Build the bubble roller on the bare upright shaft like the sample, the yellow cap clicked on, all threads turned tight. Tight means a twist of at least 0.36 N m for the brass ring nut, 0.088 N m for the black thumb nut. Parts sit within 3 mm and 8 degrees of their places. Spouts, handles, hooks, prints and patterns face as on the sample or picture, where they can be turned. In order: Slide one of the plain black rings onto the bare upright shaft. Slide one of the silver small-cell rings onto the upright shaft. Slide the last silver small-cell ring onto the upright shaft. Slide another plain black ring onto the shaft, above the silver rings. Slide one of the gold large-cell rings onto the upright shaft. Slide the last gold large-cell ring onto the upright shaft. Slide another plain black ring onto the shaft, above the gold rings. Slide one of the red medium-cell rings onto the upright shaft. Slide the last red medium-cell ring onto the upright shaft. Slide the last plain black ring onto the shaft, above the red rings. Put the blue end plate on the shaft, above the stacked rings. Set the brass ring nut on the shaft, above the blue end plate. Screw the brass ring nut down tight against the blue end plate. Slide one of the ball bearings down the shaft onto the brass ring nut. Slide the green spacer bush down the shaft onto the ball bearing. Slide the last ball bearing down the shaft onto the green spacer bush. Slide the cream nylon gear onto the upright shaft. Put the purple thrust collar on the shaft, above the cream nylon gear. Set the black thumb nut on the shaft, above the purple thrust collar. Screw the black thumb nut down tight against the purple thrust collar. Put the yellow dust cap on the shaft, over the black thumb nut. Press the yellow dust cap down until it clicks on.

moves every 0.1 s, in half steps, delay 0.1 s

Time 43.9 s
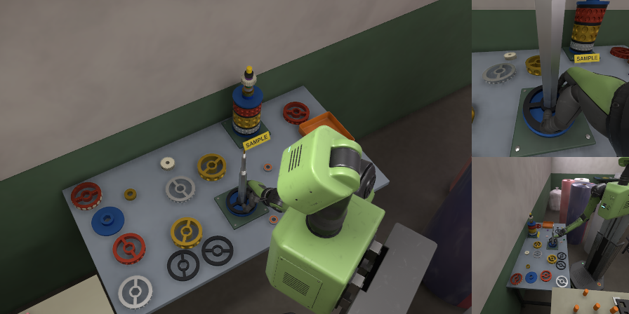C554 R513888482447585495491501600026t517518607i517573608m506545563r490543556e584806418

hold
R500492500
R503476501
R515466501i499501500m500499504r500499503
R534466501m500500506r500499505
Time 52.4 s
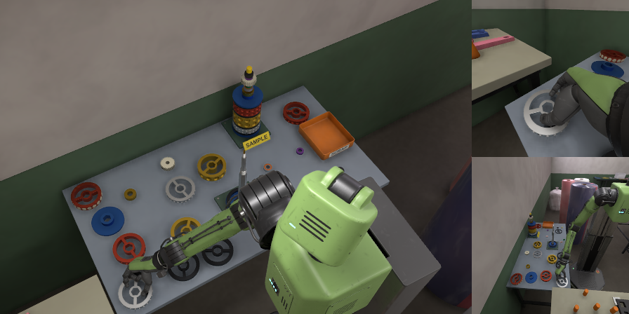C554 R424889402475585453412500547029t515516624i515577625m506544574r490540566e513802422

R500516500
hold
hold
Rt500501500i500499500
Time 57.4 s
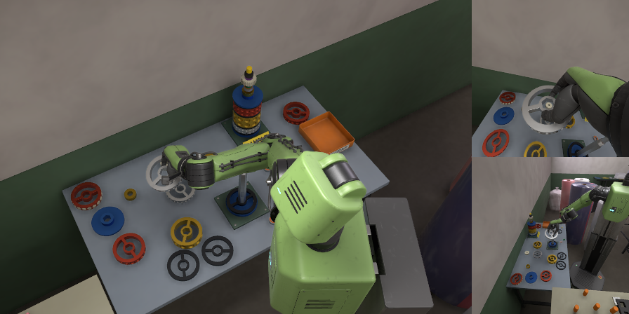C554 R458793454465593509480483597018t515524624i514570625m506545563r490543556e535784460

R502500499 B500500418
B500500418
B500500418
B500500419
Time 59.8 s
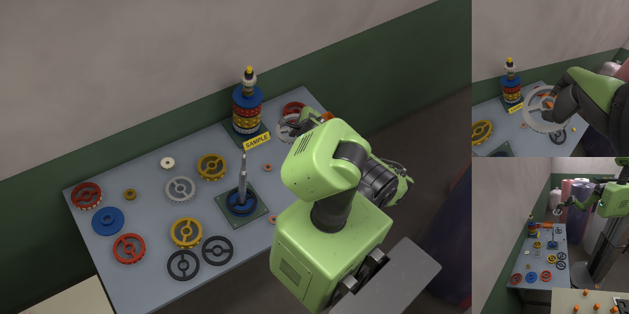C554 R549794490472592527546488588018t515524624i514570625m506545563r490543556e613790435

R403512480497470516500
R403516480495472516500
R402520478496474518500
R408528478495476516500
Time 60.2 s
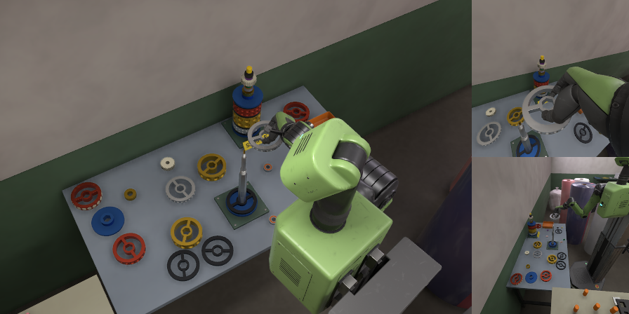C554 R527797486455588516526496596018t515524624i514570625m506545563r490543556e595802427

R421536478496480514500
R453550486497486509500
R485560494499492504500
R501564497
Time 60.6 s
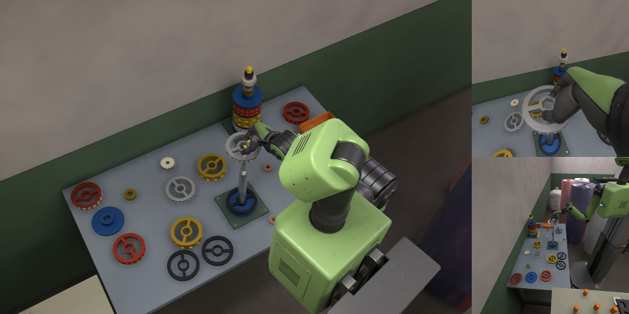C554 R513806482447584507513500599018t514524624i514570625m506545563r490543556e583808416

R504566499500496500500
R500566500500496500500
R499562498500496500500
R500556500
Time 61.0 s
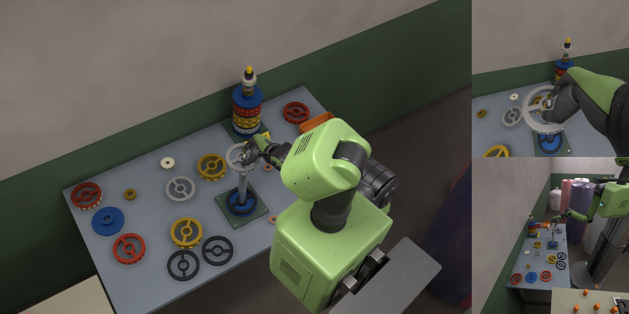C554 R513821482446584506510500599018t514524624i514570625m506545563r490543556e587808408

R502548499500498500500
R502528499
hold
hold
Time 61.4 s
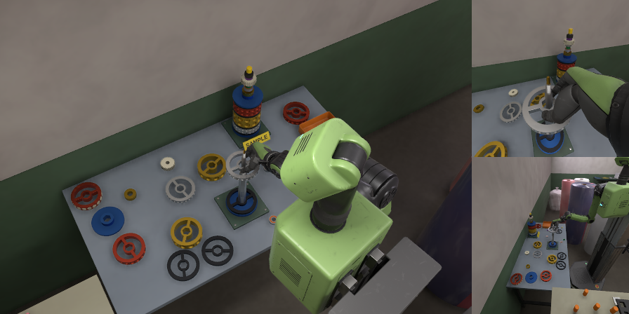C554 R513829482446584505509500600018t514524624i514570625m506545563r490543556e589809405

hold
hold
R504508499
R506516498
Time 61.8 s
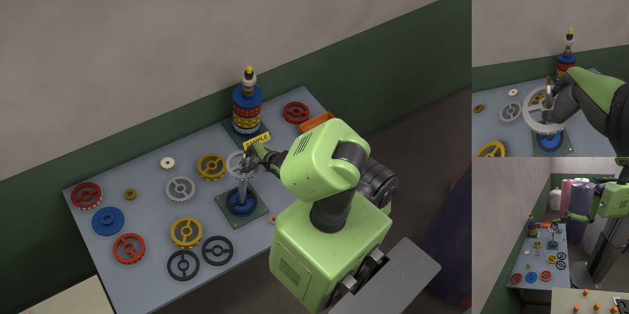C554 R513829482446584505509500600018t514524624i514570625m506545563r490543556e589809405

R504520499500500500500
R500520500
R500522500
R500526500500498500500
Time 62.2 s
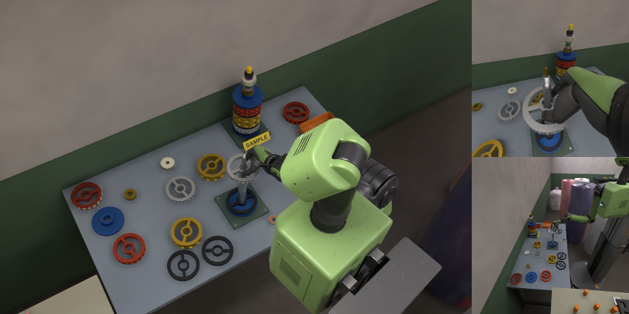C554 R514834482446584504508500600018t514524624i514570625m506545563r490543556e590808404

R499524498
R501520497
R500518500
R500520500
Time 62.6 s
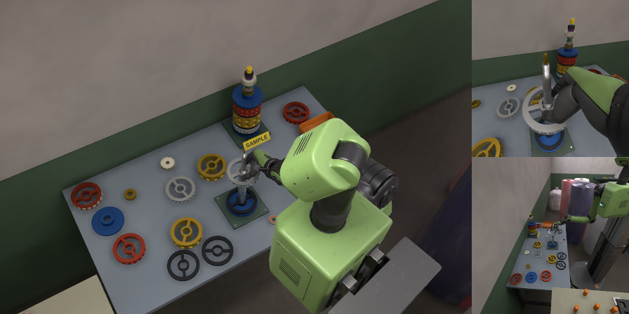C554 R514839482446584504507500600018t514524624i514570625m506545563r490543556e590809403

R500522500
R500526500500500500500
R500536500500498500500
R500546500
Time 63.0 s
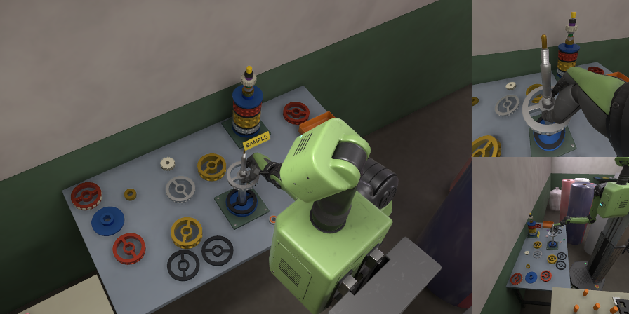C554 R514845482446584503507500600019t514524624i514570625m506545563r490543556e590809402

R500562500501498502500
R500574500
R502584499500498500500
R501584502
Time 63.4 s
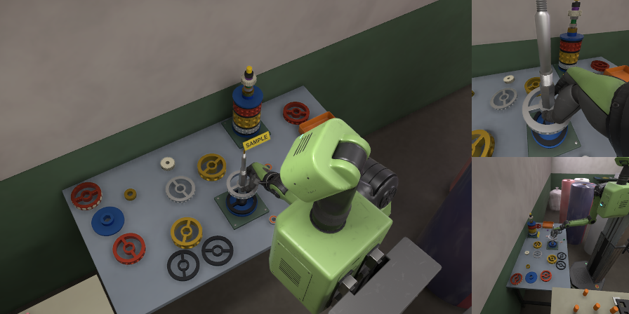C554 R514860482445583503505500600019t514524624i514570625m506545563r490543556e588809401

R500578500500498500500
R500564500
R503550501
R503540501
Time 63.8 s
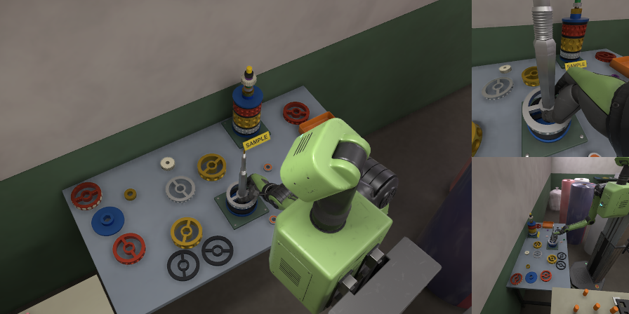C554 R514876482445583502504500600019t514524624i514570625m506545563r490543556e583810403

R502530499
R500520500
R500510500
hold
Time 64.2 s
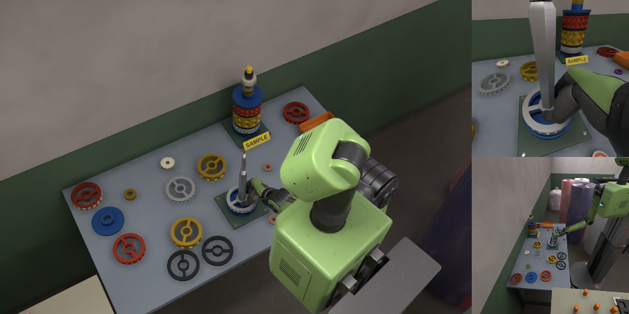C554 R514882482445583502504500600019t514524624i514570625m506545563r490543556e580810405

hold
Rt502515496i503485496
Rt501505499i501495499
Rt500499500i500501500
Rt499498500i499502500
Rt500497500i500503500
Rt500496500i500504500
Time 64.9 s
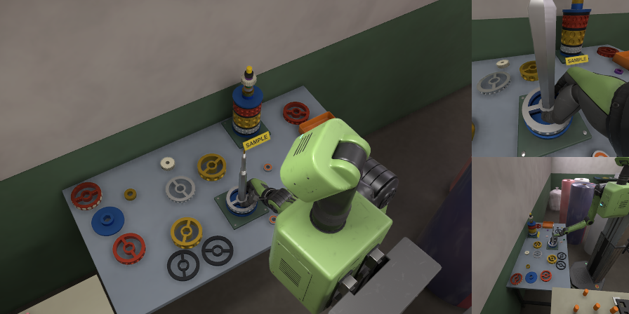C554 R514883482445583502504500600022t514521624i514572625m506545563r490543556e580810405

Rt500494500i500505500m500499505r500499504
Rt500496500m500500506r500499505
Rt501498500m500500506r500499505
Ri501501500m500500506r500499505
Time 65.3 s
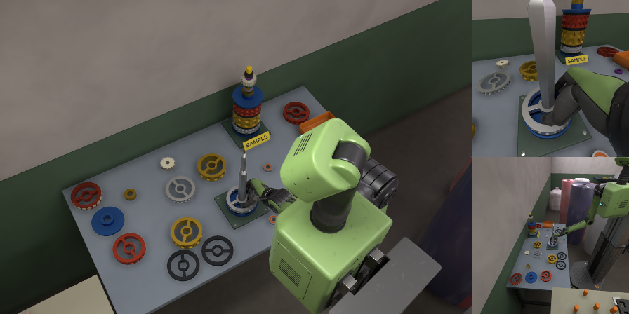C554 R514883482445583502504500600030t514516624i514577625m506544568r490542560e580810405

R500498500r500499505
R503484501m500500503
R508468499
R529464499500504500500
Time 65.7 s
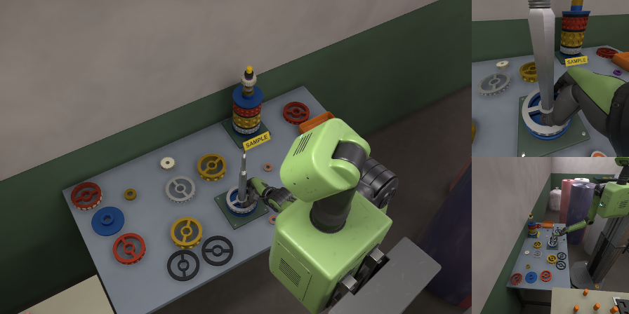C554 R514880482445583502504500600030t515516624i515578625m506544574r490540566e581810404

R550466498500506500500
R566468501498510501500
R575464509494514500500
R563444523494518500500
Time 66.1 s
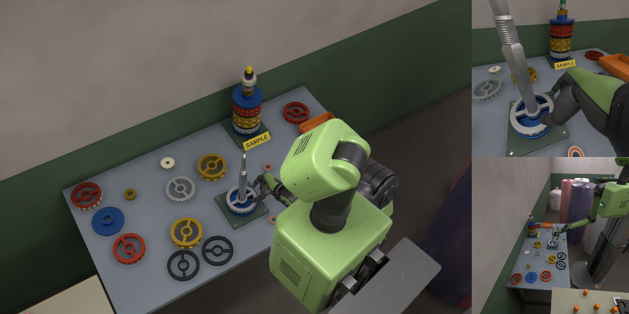C554 R526873482445584504510502599030t515516624i515578625m506544574r490540566e592808402

R544424538494520500500
R532414546496520499500
R530412545497520499500
R530410545499522498500
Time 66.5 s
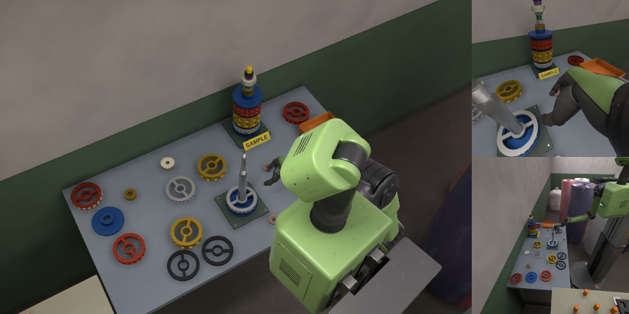C554 R536856491446584509525506597030t515516624i515578625m506544574r490540566e604804407

R529408543499524496500
R527408542501524496500
R527408542503524497500
R529408541505526496500
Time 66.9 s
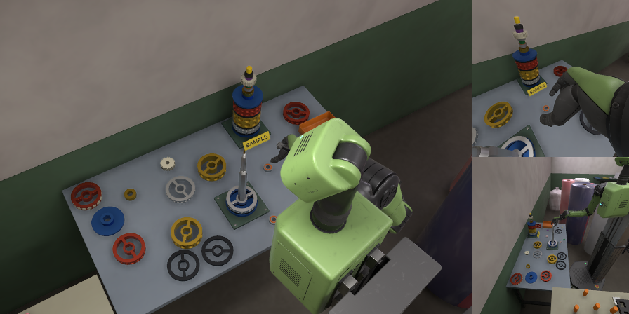C554 R542836500451585519542505591030t515516624i515578625m506544574r490540566e611799417

R528406539505528496500
R527408537505528496500
R527410535507528496500
R525424530506524498500
